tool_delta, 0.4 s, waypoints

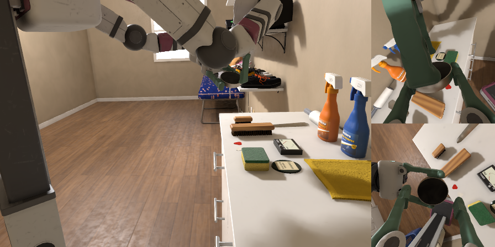R 151 80 846, -10 88 47, 49 45 -74, 93. L 148 118 866, 49 46 -74, -87 16 -47, 73. Camera 329, -1 29 96, 100 4 0

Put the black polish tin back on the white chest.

R500500522501500500500 L500500501500500500491
